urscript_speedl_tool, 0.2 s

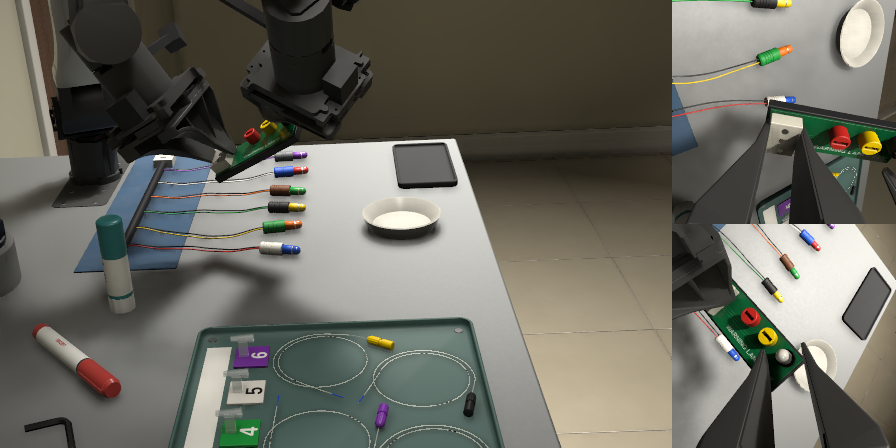R -74 276 905, 1 77 63, 56 -53 64, 26. L -139 333 933, 52 85 0, 82 -50 -29, 21. Camera 447, -2 42 91, 100 5 0

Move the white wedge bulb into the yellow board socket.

speedl(in_tool([0.000, 0.000, 0.000, 0.00, 0.00, 0.00]), a=5) # right
rq_move(203) # right
speedl(in_tool([0.000, 0.000, 0.000, 0.00, 0.00, 0.00]), a=5) # left
rq_move(218) # left
